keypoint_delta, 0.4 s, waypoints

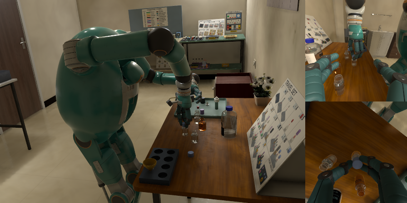R 107 527 1130, -1 100 3, -33 -4 94, 13, tips 0 -15 145, 12 15 146, -12 15 146. L 138 459 1269, -27 16 -95, -96 0 27, 84, tips 0 51 145, 12 -50 147, -12 -50 147. Base. Camera 587, -3 34 94, 100 8 0

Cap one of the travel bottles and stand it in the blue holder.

R495504501485500513528501485t500524488i500482492m500480491 L500500500496500501505500499t500501500i500500500m500500500 B500500500
